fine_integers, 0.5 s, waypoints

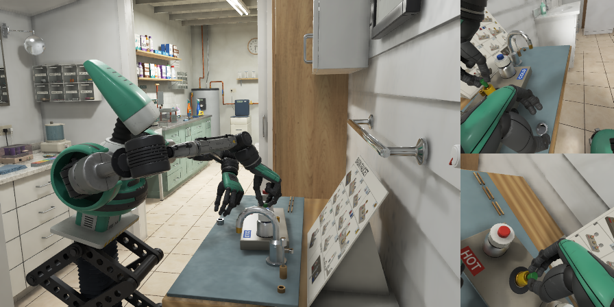R 583 0 109, -7 -3 -100, 90 43 -7, 8, tips 15 33 124, 24 55 125, 6 57 125, -10 43 56, -22 41 51. L 421 45 60, -31 -27 -91, -59 80 -4, 43, tips 15 -18 124, 24 -76 125, 6 -76 125, -10 -40 66, -21 -39 59. Base. Camera 713 -1161 470, -20 96 -17, 98 20 -2
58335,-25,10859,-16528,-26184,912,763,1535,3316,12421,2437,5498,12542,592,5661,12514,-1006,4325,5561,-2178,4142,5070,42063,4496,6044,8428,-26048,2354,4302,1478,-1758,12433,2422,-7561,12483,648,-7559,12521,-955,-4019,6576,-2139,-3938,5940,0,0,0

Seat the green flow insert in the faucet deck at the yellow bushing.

58280,44,10262,-16537,-26185,911,0,1606,4359,12076,2306,5002,12360,628,5121,12302,-1019,4354,5541,-2137,4141,5069,42068,4538,6046,8427,-26045,2356,4335,1544,-1714,12429,2417,-7492,12478,644,-7628,12516,-956,-4019,6583,-2124,-3948,5942,3,1,2
